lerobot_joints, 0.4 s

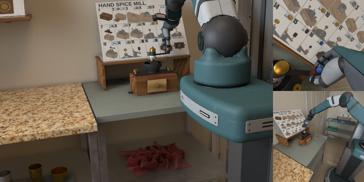R joints 100 47 70 26 0, -50 -711 1025, 0 0 -100, -17 -98 0, 26, tips 15 26 124, 21 68 125, 4 67 125. Torso joints 672. Base. Camera 468 748 1273, -23 -93 -28, -97 25 -5
{"j1.pos": 100.0, "j2.pos": 46.8, "j3.pos": 70.0, "j4.pos": 26.4, "j5.pos": 0.1, "grip.pos": 27, "thumb_x.pos": 15.3, "thumb_y.pos": 25.9, "thumb_z.pos": 124.2, "index_x.pos": 21.4, "index_y.pos": 67.5, "index_z.pos": 125.0, "middle_x.pos": 4.0, "middle_y.pos": 66.5, "middle_z.pos": 125.1, "t1.pos": 671.7, "forward.pos": 0.0, "left.pos": 0.0, "turn_left.pos": 0.0}

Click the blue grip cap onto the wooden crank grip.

{"j1.pos": 100.0, "j2.pos": 46.8, "j3.pos": 70.0, "j4.pos": 26.4, "j5.pos": 0.1, "grip.pos": 14, "thumb_x.pos": 15.4, "thumb_y.pos": 32.2, "thumb_z.pos": 124.3, "index_x.pos": 21.4, "index_y.pos": 61.0, "index_z.pos": 125.0, "middle_x.pos": 4.0, "middle_y.pos": 58.4, "middle_z.pos": 125.2, "t1.pos": 671.7, "forward.pos": 0.0, "left.pos": 0.0, "turn_left.pos": 0.0}
